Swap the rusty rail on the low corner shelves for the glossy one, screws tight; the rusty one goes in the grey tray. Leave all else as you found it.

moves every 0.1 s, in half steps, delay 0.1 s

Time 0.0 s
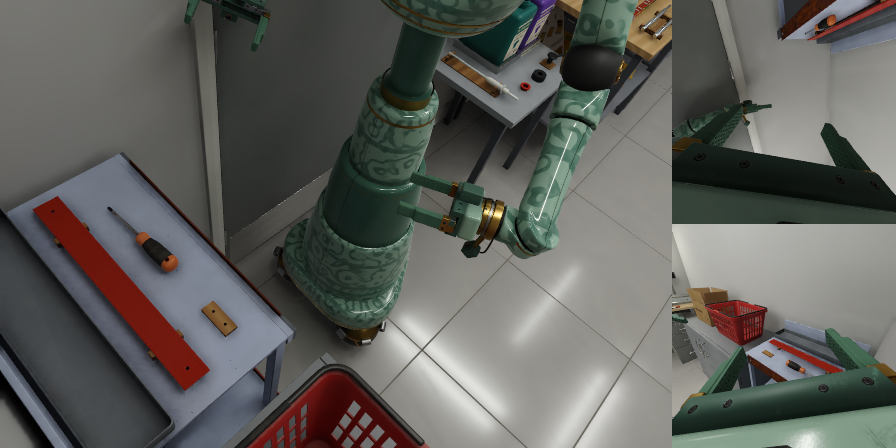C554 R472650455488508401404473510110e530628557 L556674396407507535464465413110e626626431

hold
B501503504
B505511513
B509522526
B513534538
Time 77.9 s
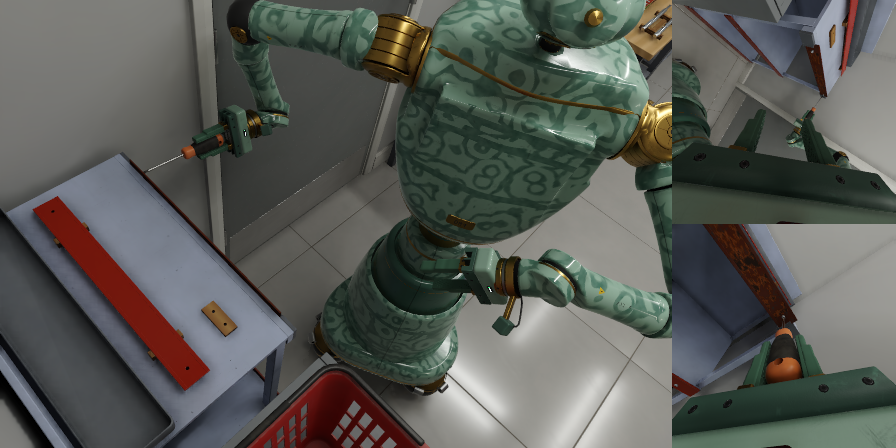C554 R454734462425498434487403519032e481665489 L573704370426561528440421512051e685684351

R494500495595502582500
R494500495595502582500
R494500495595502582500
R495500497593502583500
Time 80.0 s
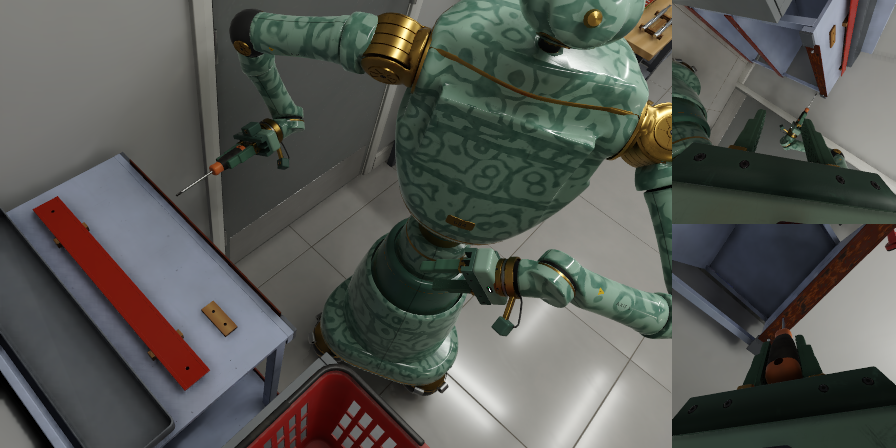C554 R471739455437499422561438451032e482671488 L573704370426561528440421512051e685684351

R556510450439482414500
R555506453443482413500
R553504453444482410500
R551504454446484408500
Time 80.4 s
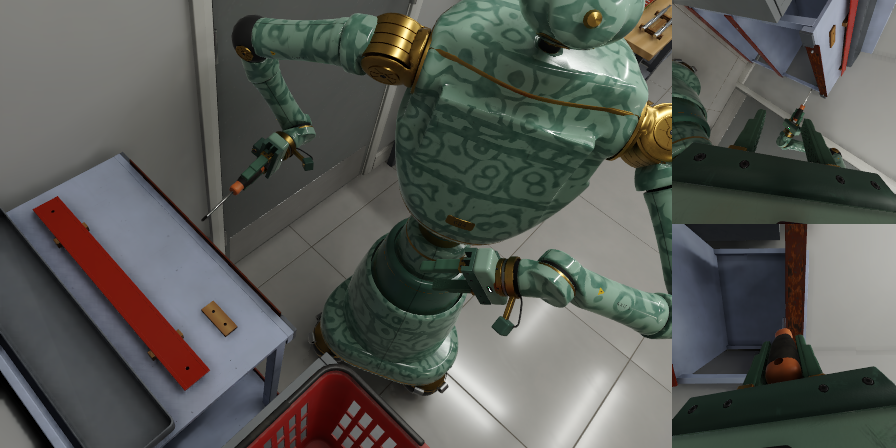C554 R483741444447500415510401493032e483674488 L573704370426561528440421512051e685684351

R550502456449486407500
R550498456451488404500
R548496457453490403500
R546494457455490403500
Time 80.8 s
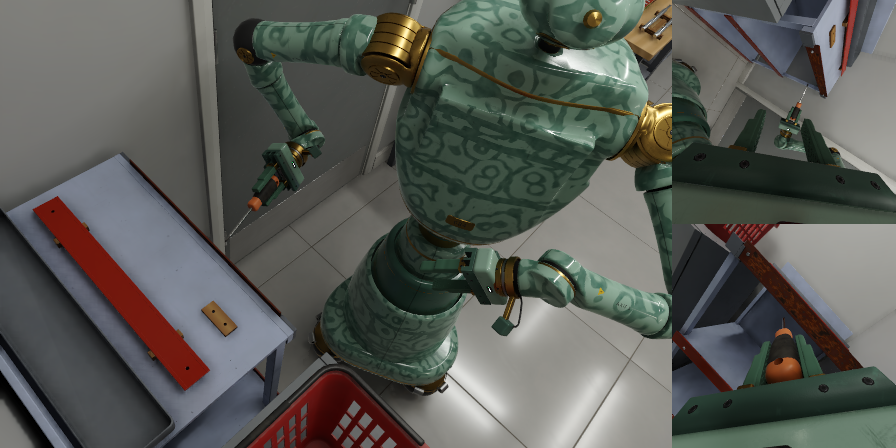C554 R493741435456502410444421526032e484676488 L573704370426561528440421512051e685684351

R546494459457492402500e500506492
R546492459460492401500
R546490459460494399500
R545488462462496401500
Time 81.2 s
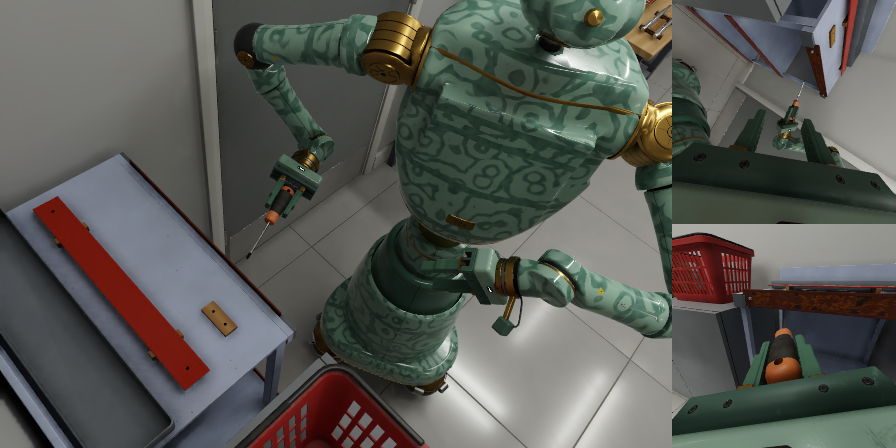C554 R503740426463504407408487536032e485678486 L573704370426561528440421512051e685684351

R545486462463496396500
R545484462464498392500 L497500503
R547482461463500390500 L490504507500500500506
R545480462464502392500e505514494 L473514521
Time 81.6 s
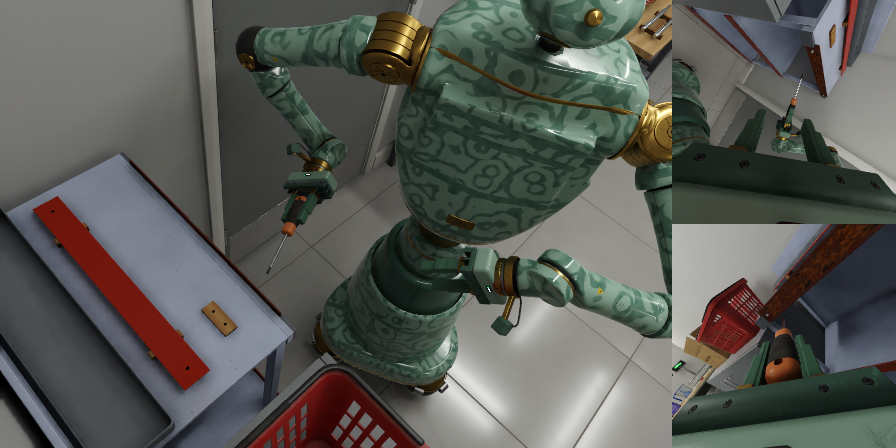C554 R513737418468506406428563529032e486679487 L572704371426561528440421512051e684684351

R543480462466502393500 L455522532
R543480462466502393500 L438530545
R544478464467504395500 L428536553
R542478467470506398500 L425538556
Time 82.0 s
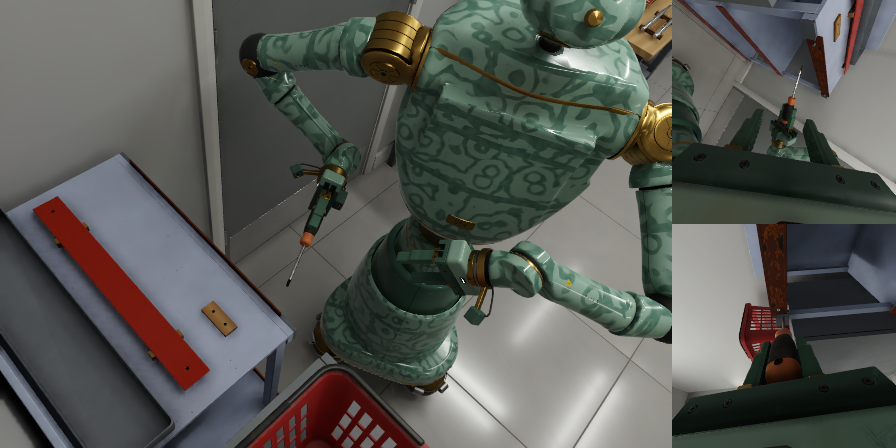C554 R522733410470507405495600509032e487683486 L562709378426561528440421512057e675689352

R540478467471506402500 L423540556
R532482474478504425500e512520497 L425538556
R522488483485502450500 L430534552
R510494493493500475500 L445526539
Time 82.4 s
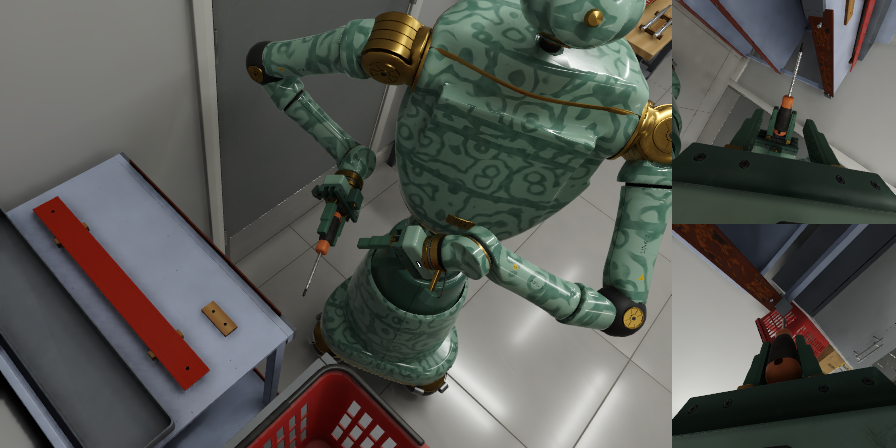C554 R529729404471508405554583491032e491688487 L546718389426561528440421513057e658698357

R504496499495500491500 L462518528
L483508513
hold
hold
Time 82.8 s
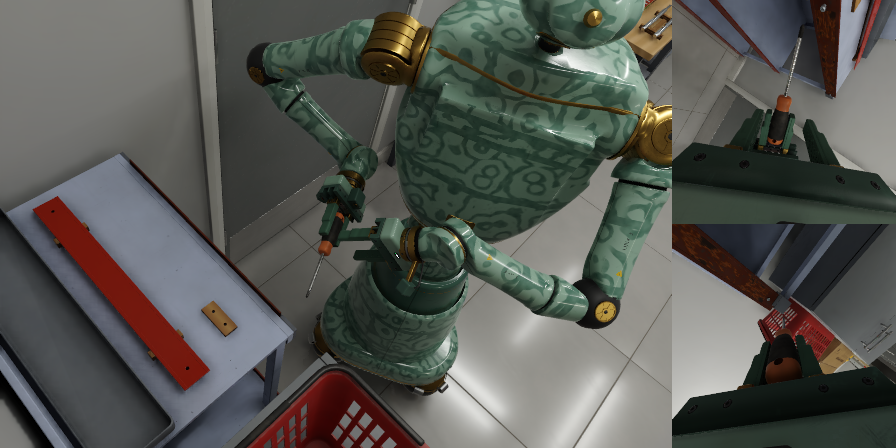C554 R530729403472508404561579488032e491689486 L539721394426561528440421513057e649701362

hold
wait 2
L488510503500500500494
L475524507498498501500
L460534512
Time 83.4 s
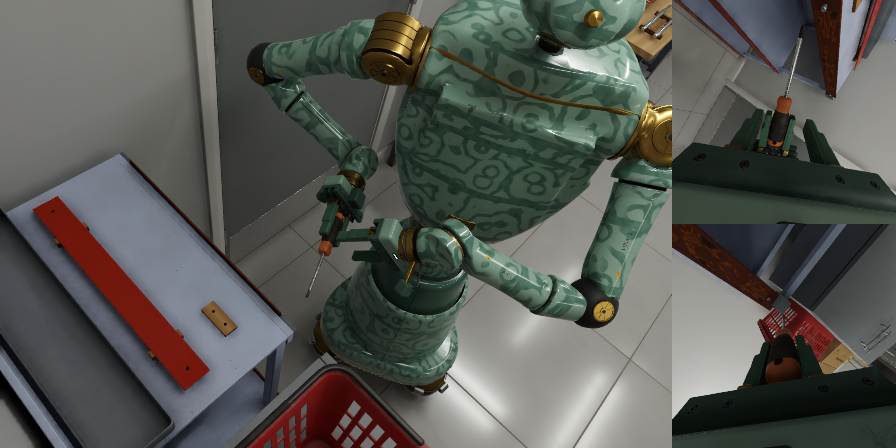C554 R530729403472508404560579488032e491689486 L537722394426561528440421513050e648701363

L453538512498498501500
L458534512498498501500
L467528510
L478520509
